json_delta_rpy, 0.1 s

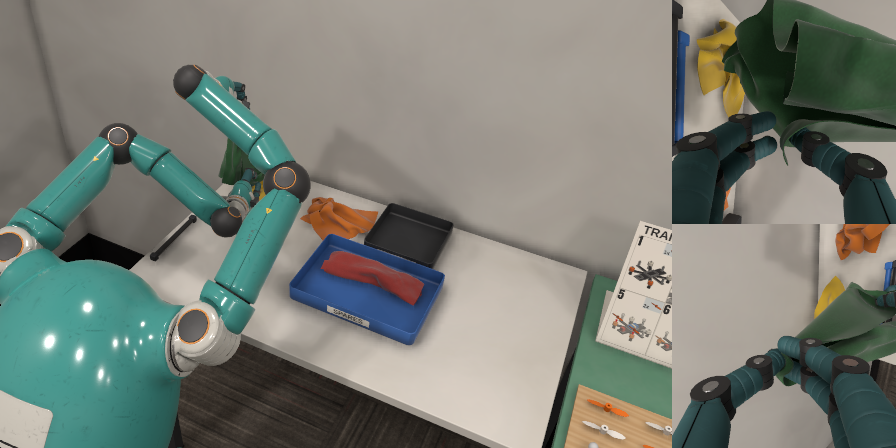R 625 2 383, 79 -1 -62, -62 2 -79, 0, tips 0 -6 146, 12 3 147, -12 4 148. L 626 -21 169, 94 26 -20, 19 6 98, 9, tips 0 12 146, 12 -15 146, -12 -13 147. Base. Camera -546 -745 1163, 71 29 -64, 42 -91 5

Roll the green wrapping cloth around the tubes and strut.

{"left": {"grip": 0.00, "thumb": {"thumb_x": 0.0, "thumb_y": -1.8, "thumb_z": 0.0}, "index": {"index_x": 0.0, "index_y": 1.1, "index_z": 0.0}, "middle": {"middle_x": 0.0, "middle_y": 1.4, "middle_z": 0.0}}}
